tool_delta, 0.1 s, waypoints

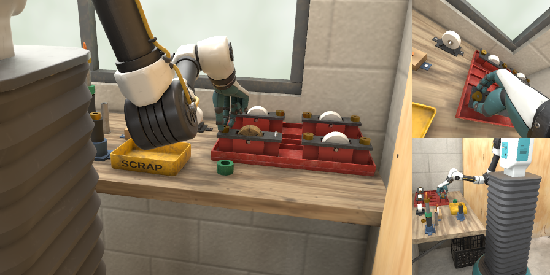R 53 319 1004, -1 100 1, 43 0 90, 31, tips 15 24 125, 24 70 126, 6 70 125, -10 41 65, -21 39 59. Base. Camera 406, 0 34 94, 100 -1 0

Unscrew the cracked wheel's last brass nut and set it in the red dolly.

R500500501500499560501t500500500i500500500m500500500r500500500l500500500 B501500500
